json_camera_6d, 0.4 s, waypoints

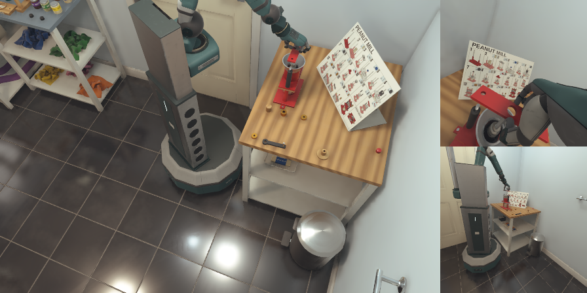R 336 -422 1487, 15 33 93, 90 35 -27, 19, tips 17 23 107, 17 69 108, 6 45 63. Base. Camera 2125, -6 -51 -86
{"arm": {"position": [0.336, -0.422, 1.487], "rotation": [0.420, -0.873, 0.246, 0.895, 0.354, -0.271], "gripper": 0.019, "thumb": [0.017, 0.023, 0.107], "index": [0.017, 0.069, 0.108], "middle": [0.006, 0.045, 0.063]}, "base": [0.000, 0.000, 0.000]}

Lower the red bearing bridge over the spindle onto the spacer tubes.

{"arm": {"position": [0.337, -0.410, 1.509], "rotation": [0.421, -0.874, 0.240, 0.893, 0.353, -0.281], "gripper": 0.004, "thumb": [0.017, 0.033, 0.103], "index": [0.019, 0.057, 0.103], "middle": [0.006, 0.045, 0.063]}, "base": [0.000, 0.000, 0.000]}
